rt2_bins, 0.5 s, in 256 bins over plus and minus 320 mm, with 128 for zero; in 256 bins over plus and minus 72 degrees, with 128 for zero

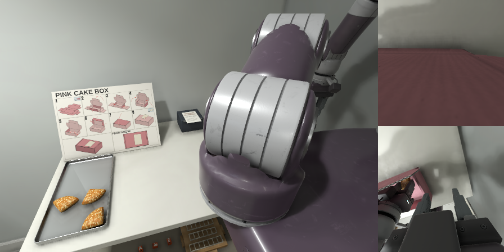R 415 -324 1067, 0 1 -100, -19 -98 0, 50. L 437 -179 922, 14 -2 -99, -20 -98 -1, 44. Base. Camera -102 312 1418, 82 -22 -53, -26 -97 -1

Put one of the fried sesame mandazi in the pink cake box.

0 128 128 128 128 128 128 120 128 128 114 128 128 128 88 128 128 128
